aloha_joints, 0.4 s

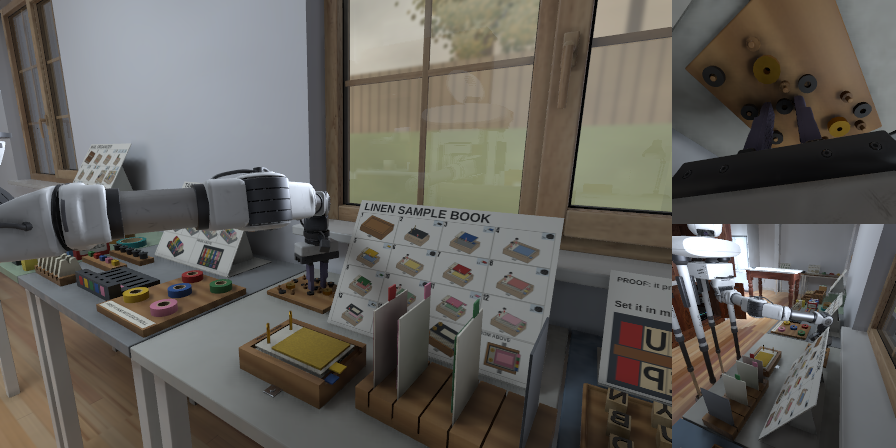R joints 27 91 -102 63 -83 80 -35, 888 47 26, 0 1 -100, -94 33 0, 26. Torso joints 605. Base. Camera 222 -593 392, 74 64 -21, 65 -76 -1
[0.469, 1.595, -1.778, 1.098, -1.447, 1.389, -0.618, 0.24, 0.605, 0.000, 0.000, 0.000]

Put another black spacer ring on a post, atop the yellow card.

[0.468, 1.593, -1.779, 1.097, -1.448, 1.387, -0.618, 0.14, 0.605, 0.000, 0.000, 0.000]
